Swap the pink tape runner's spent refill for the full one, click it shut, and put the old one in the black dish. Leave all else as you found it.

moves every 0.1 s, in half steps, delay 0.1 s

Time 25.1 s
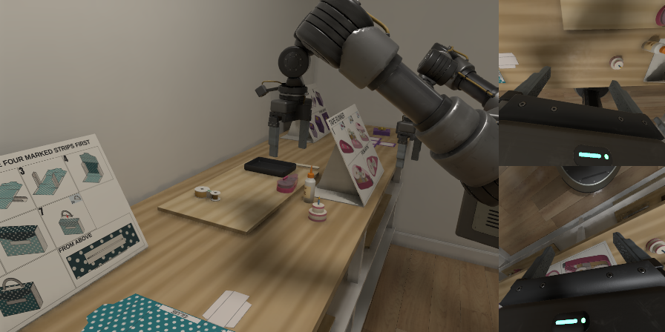C518 R626590537501600500432500427110e660516587 L527571489500600500568500573110e535499428

hold
R500496500 L500496500
R500488500e500488500 L500488500e500488500
R500476500e500476500 L500476500e500476500
R500462500e500462500 L501462499e500462500
R501452499e501456499 L501452499e501456499
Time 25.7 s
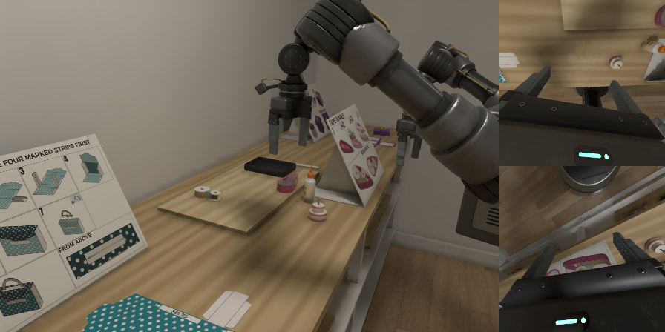C518 R625588537501600500432500427110e661513586 L527568490500600500568500573110e536497428

R501444499e504448498 L500444500e504450501
R503450500e503452500 L500450500e501454501
R501456501e500454500 L500454500e500454500
R499454501e500454500 L500454500e500454500
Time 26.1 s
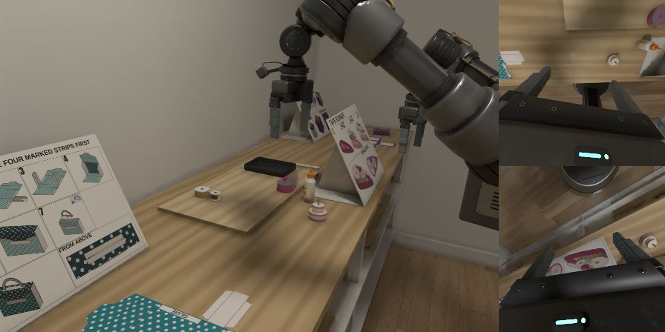C518 R626578537501600500431500427110e661504586 L527558489500600500568500573110e536488428

R499454501e500454500 L500456500e500454500
R500456500e500456500 L500456500e500456500
R501456499e500456500 L500454500e500456500
R501456499e499456499 L500456500e500456500
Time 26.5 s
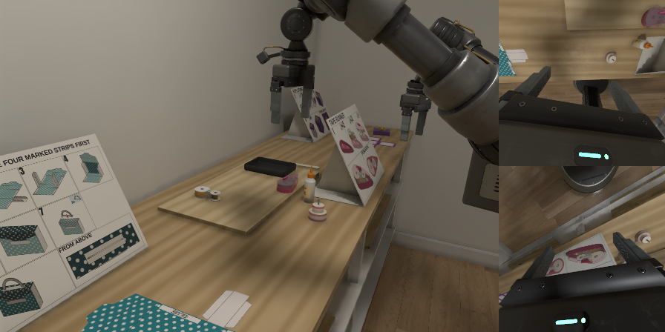C518 R625570537501600500432500427110e661495586 L527551489500600500568500573110e536479428

R500456500e500456500 L500458500e500456500
R500456500e500458500 L500458500e500456500
R500456500e500458500 L500456500e500456500
R500456500e500456500 L501454499e500456500
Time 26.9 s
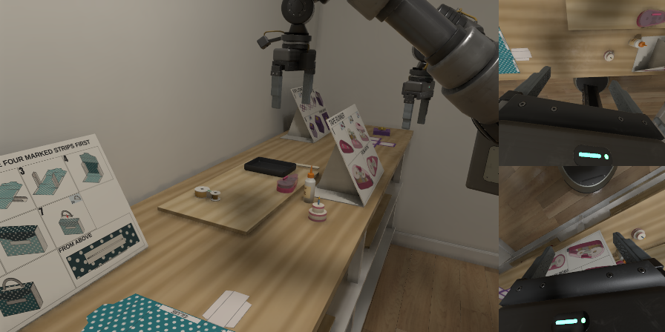C518 R626561537501600500432500427110e661486586 L527542489500600500568500573110e536470428

R500456500e500456500 L501454499e499456499
R500458500e500456500 L500456500e499456499
R500458500e499456501 L500458500e499456501
R500462500e497460500 L500462500e497458500
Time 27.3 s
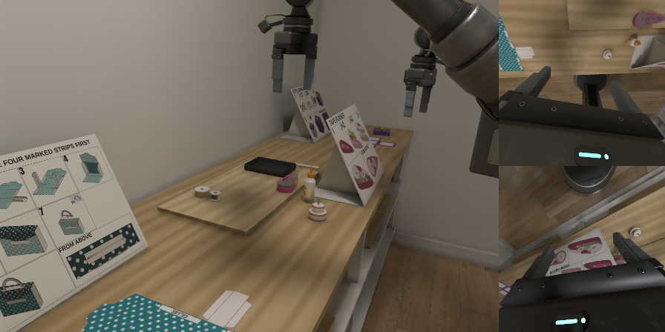C518 R626551537501600500432500427110e661477586 L527532489500600500568500573110e536461428

R500470500e496466502 L500470500e494464500
R501484499e496482502 L500484500
hold
hold
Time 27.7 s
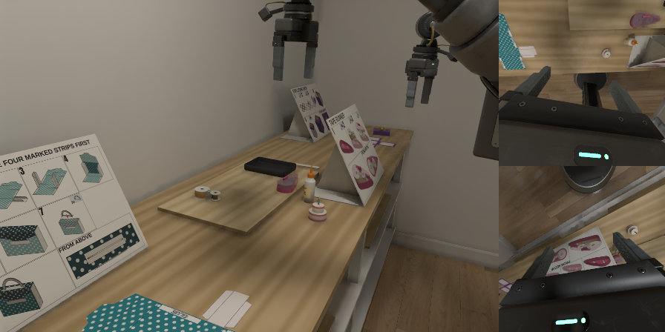C518 R626545537501600500432500427110e660471586 L527526489500600500568500573110e535454428

hold
hold
hold
E491501
E468503
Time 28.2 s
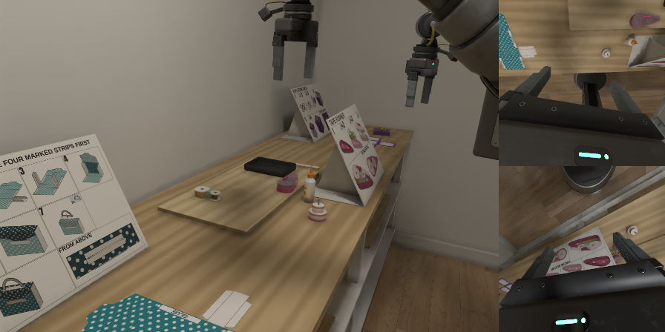C518 R626545537501600500432500427110e660471586 L527526489500600500568500573110e535455428

E435506
E400510
E373512
E358514
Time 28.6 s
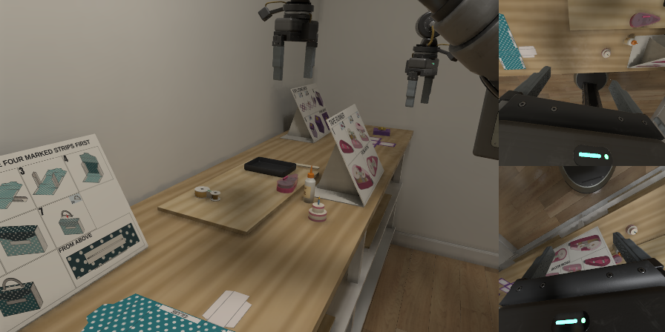C518 R625545537501600500432500427110e660471586 L527526489500600500568500573110e535454428

E359513
E374512
E403509
E439506
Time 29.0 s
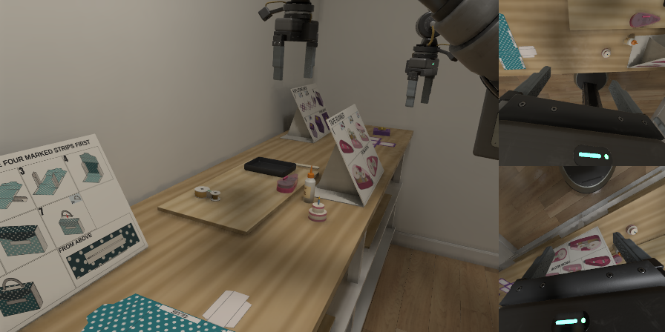C518 R626545537501600500432500427110e660471586 L527526489500600500568500573110e535454428

hold
hold
hold
hold
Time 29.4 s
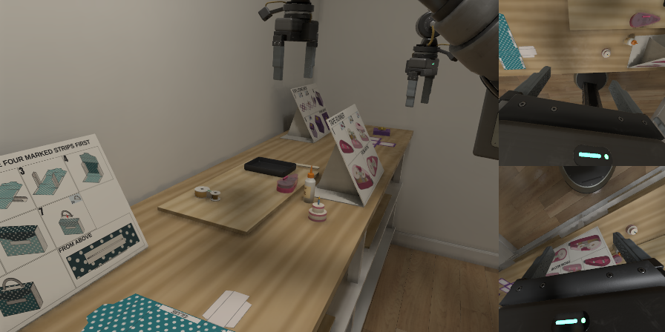C518 R626545537501600500432500427110e660471586 L527526489500600500568500573110e535454428

hold
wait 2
B501500505
B502500513
B503500523
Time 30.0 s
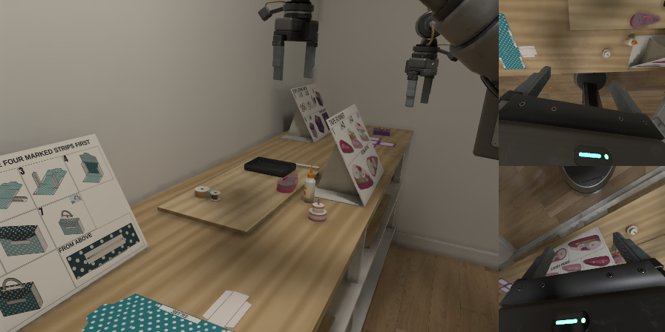C518 R625545537501600500432500427110e660471587 L527526489500600500568500573110e535454428

B504500533
R498500499 B506500543
R498500498 L499500496 B508500551
B509500557
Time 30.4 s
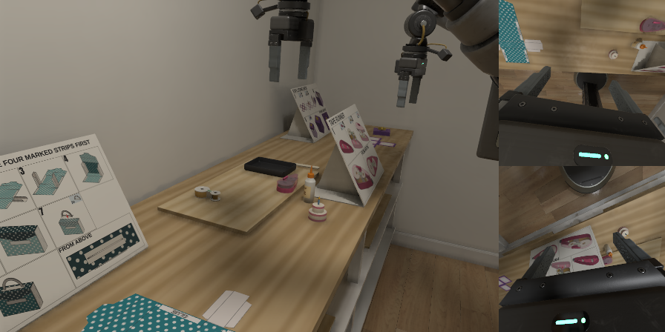C518 R615545533501600500440500420110e647471586 L522526475500600500560500580110e537454418

L500500498 B509501565
B510501571
R500498496 L500500496 B511501577
L500500496 B512501580
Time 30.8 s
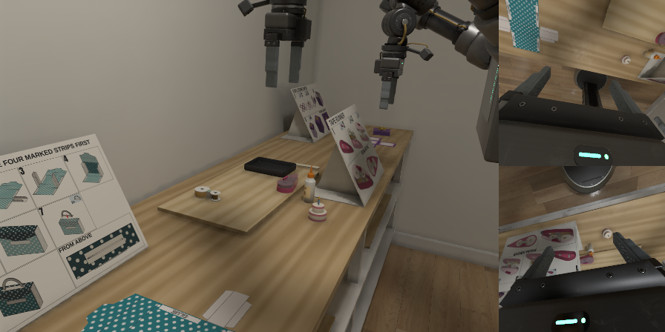C518 R597545524501600500456500410110e620471583 L517526450500600500544500590110e542454397

B512501584
B513501586
R500500500 B513501587
B513501588
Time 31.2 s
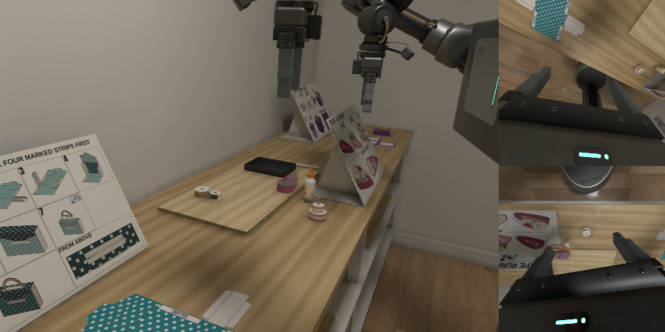C518 R577545508501600500478500402110e586471571 L517526417500600500521500598110e553455371

B512501585
B512501580
B511501577
B511501573
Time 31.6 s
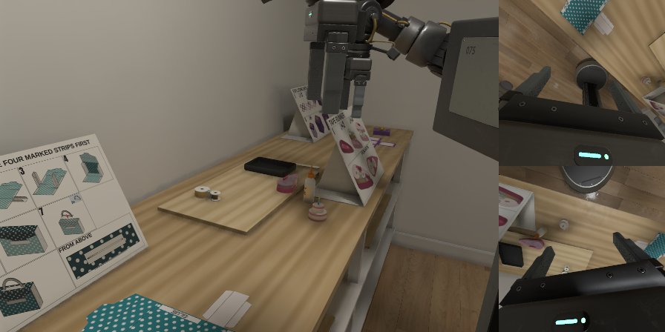C518 R562545487501600500502500400110e555471550 L526526385500600500497500600110e572455349

B510501568
B509501562
B507501553
B506501545
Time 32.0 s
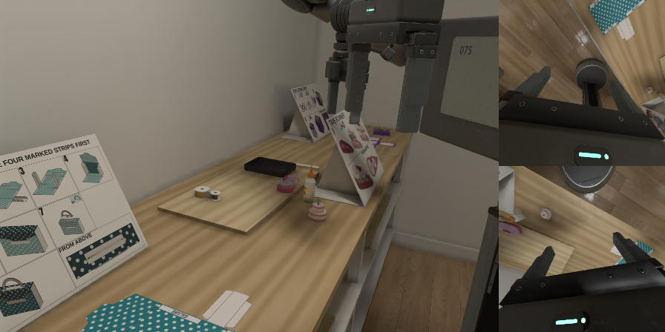C518 R554545469501600501521500402110e535471529 L537526362500600500479500598110e590455335

R502500504 L502498504 B505501536
B504500526
L499500504 B503500517
R500500503 L496500504
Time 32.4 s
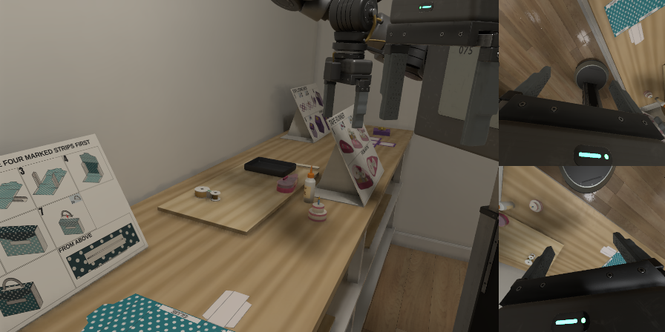C518 R551545460501600501530500405110e525471516 L545526351500600500470500595110e601455329

hold
L500498503
hold
hold
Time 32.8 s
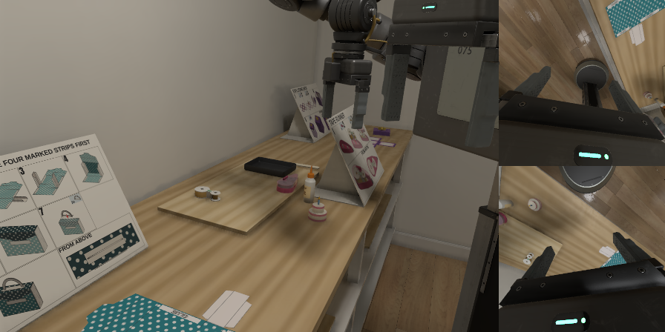C518 R551545459501600501531500405110e524471514 L545526351500600500469500595110e602455328

R500500500
hold
hold
hold
R480504525500520500460e506490535 L498522527503508506460e503500497
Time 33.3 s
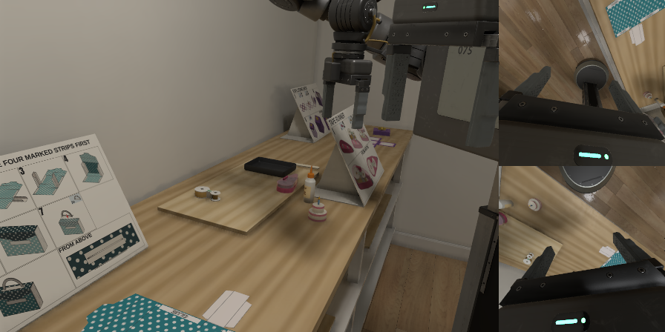C518 R551545460501600501531500405110e524471514 L545526351500600500469500595110e602455328

R458508549500540500460e516480571 L496546554503518511460e497514489
R439512570500556500460e527472597 L494572583505526517460
R432514579500562500460e535472597 L491584603507532521464
R428514584499568501460e541472594 L489594613508536523500
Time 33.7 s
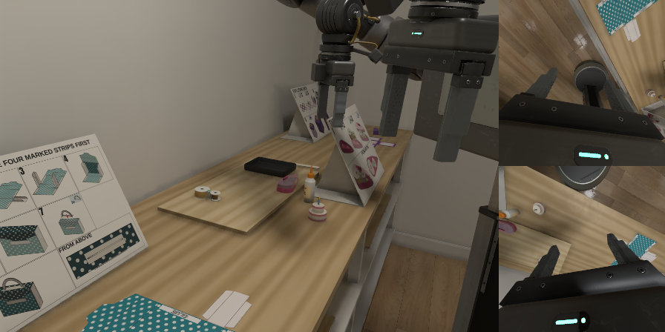C518 R544547467501600501509501400083e527468525 L544534359494600502479497598082e601457327

R428514581499568501460e541474583 L489596613507536524500
R428512581499568501470e537486576 L491598614508536526500
R431514581500566500500e524508568 L492596616509536524500
R433516581501566501500e517522564 L492594619509538524500
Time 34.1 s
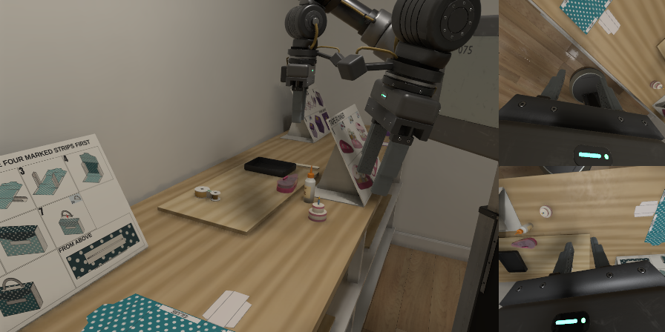C518 R529550483501600500463500407025e534464543 L542553382479597509504492600060e591468328

R439520581501566501500e520516556 L491594620508538526500
R456530587501562501500e523520558 L492592621508540526500
R477542592501558501500e523534567 L495590624509540527500
R507558596500552500500e527554583 L496586626509540527500
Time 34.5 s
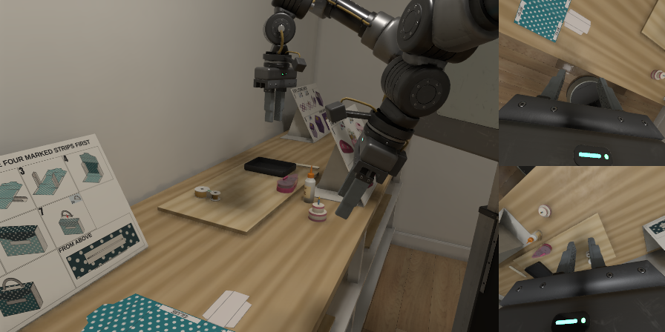C518 R517554499501600500426500433024e538467555 L539571405467592521531490595060e576482336

R526570602499550501500e537564590 L498586627508540528500
R535574605500550503500e545578596 L495584627508542528500
R538576605501550501500 L496586626508542528500
R536576601500548500500 L495582613508538526500
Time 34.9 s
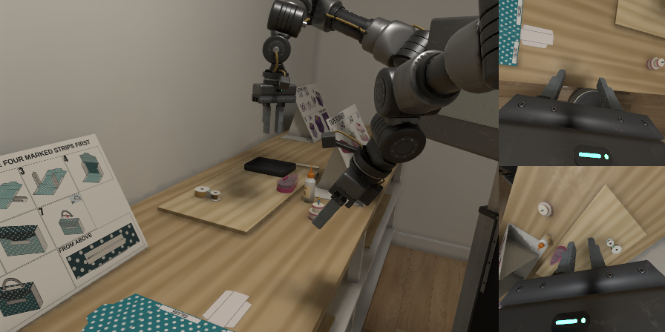C518 R520567520500600499407500463024e545480573 L538588430459584536557493582060e565503348

R536576601500550500500 L495582599508532523500e494620539
R536574601500550500500 L495576566507520516500e502594531
R536574601501548499500 L494568537e505570520
R536576604501548499500 L494544511500502503500e506542506
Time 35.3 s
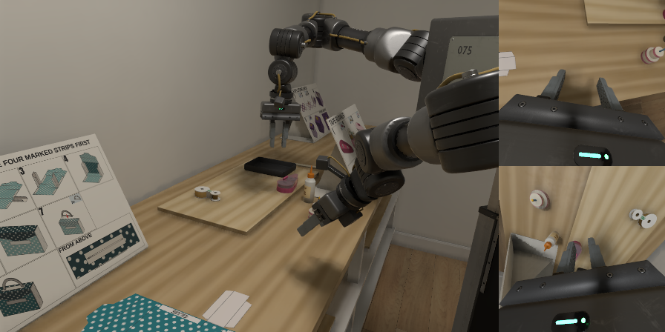C518 R527582540500600499400500497024e558497589 L537604450457576548574499567060e562526356

R535576602501550501500 L499520501
R534572598501548501500e590570541 L499502499
R534566593503544500500e577540528 Le500500500
R526550573503534500500e555512519
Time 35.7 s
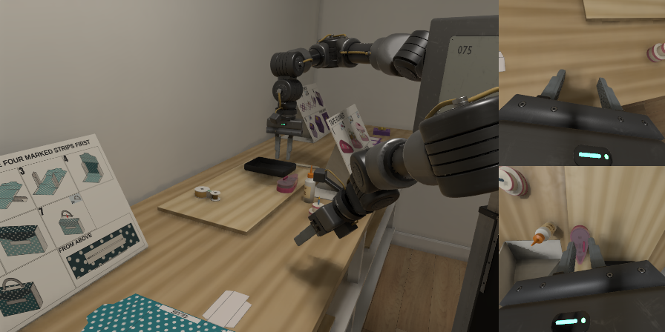C518 R533598560500600499405500530024e576513600 L536610451456576549575500567060e563531358

R520540558503526500500e538504513
R508528531501514501500e520500506
R501522510
R499516499
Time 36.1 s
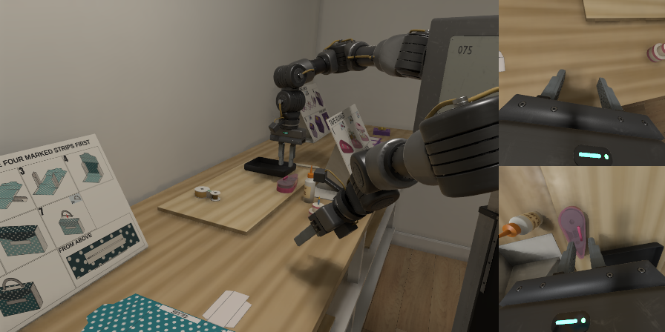C518 R537606572500600500412500547024e584515602 L536610451456576549575500567060e563531358

R500512500500500500500
R499506499
R500504500
R501502499
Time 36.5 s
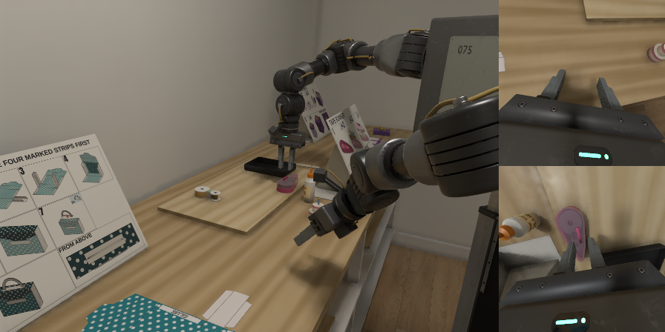C518 R537609572500600500412500547024e583515602 L536610451456576549575500567060e563531358

hold
hold
hold
R500522492
R502540484
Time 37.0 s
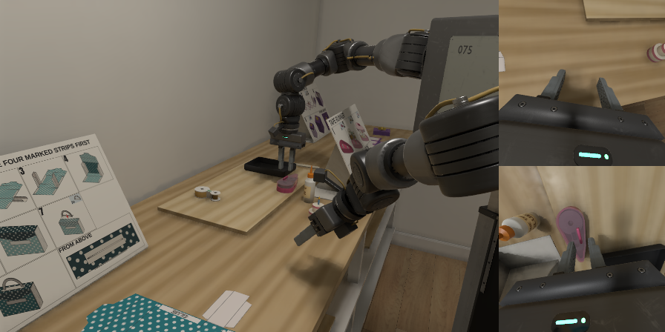C518 R537609572500600500412500547024e583515602 L536610451456576549575500567060e563531358

R502540484
R500526492
R499514499
R501508501499502501476
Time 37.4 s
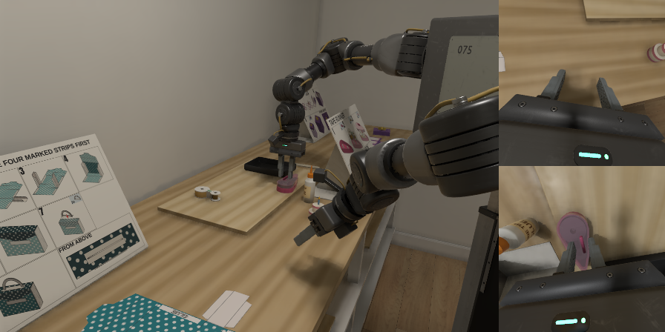C518 R537616570500600500412500547024e579515601 L536610451456576549575500567060e563531358

hold
hold
hold
R500496500
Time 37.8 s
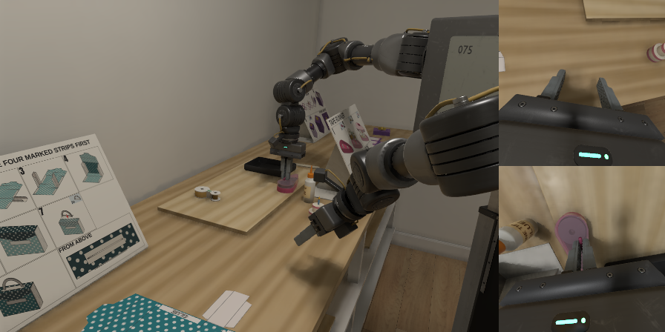C518 R538617570500600500412500548005e579515601 L536610451456576549575500567060e563531358

R500476500
R497454494
R489454469500504500500
R476470440501508499500
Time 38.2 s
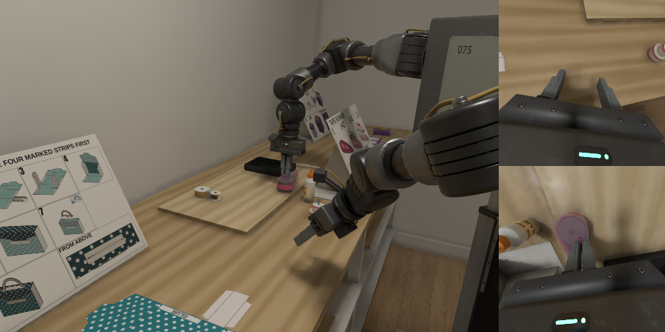C518 R537613570499600499412500548005e581514601 L536610451456576549575500567060e563531358

R465488414501516499500
R458496404500522500500
R459500397497526500500
R465498398497530500500
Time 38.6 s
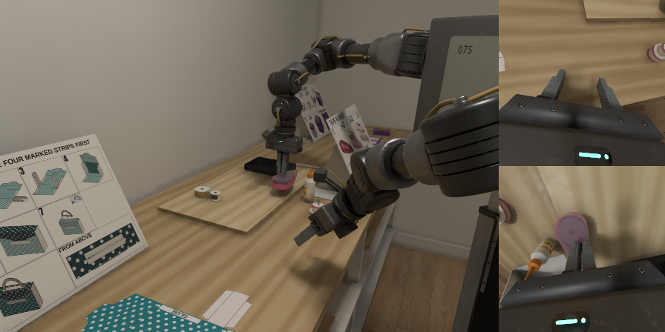C518 R531609555500600500417500556005e567513596 L536610451456576549575500567060e563531358

R474498398499546499500
R479498398500564500500
R482500395500578500500
R486498396499582501500
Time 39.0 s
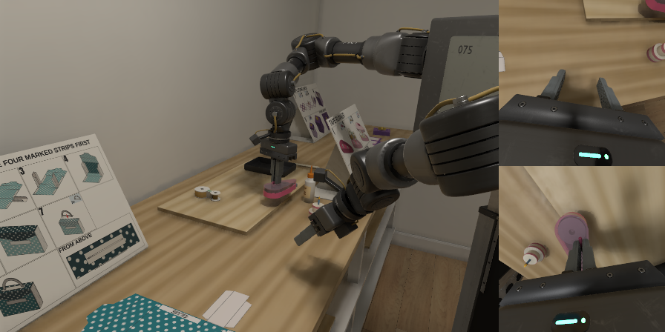C518 R526609535500600500438500579005e549512583 L536610451456576549575500567060e563531358

R489498397497580500500
R491498395497582500500
R489498397499580499500
R489498397500580500500
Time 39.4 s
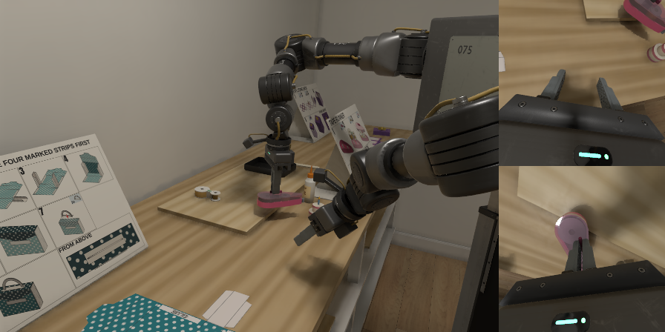C518 R524609514500600500489500599005e534514568 L536610451456576549575500567060e563531358

R488498395500580500500
R491500395500580500500e450502399
R491500395497580500500
R491500398497576500500e464496396
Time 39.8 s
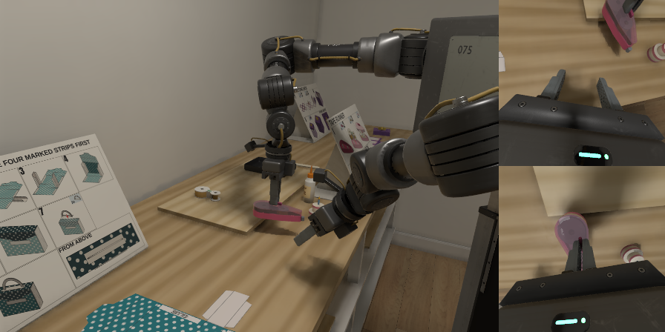C518 R522609493500600500542500591005e523515548 L536610451456576549575500567060e563531358

R492508411499556499500e472496408
R493518432500532500500e480500422
R496528462
R499532487
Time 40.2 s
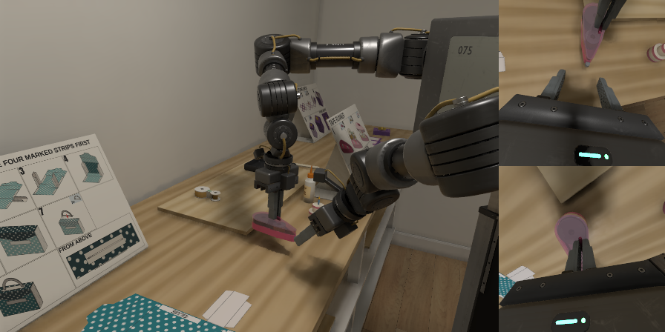C518 R520611476500600500574500568005e517515530 L536610451456576549575500567060e563531358

R500534500
R500528503
R500524500
R501518499
